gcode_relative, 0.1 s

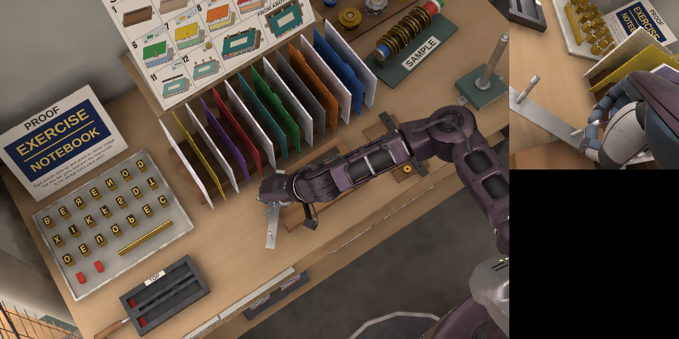R 544 23 77, 9 3 -100, 80 59 9, 0, tips 14 30 90, 16 43 92, 5 38 53, -9 36 47, -18 35 43. Base. Camera 140 264 1413, 34 -18 -92, -64 -76 -9

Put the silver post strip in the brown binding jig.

G91 G1 X1.1 Y-8.2 Z0.3 A0.4 B-0.5 C-3.9 S0.0
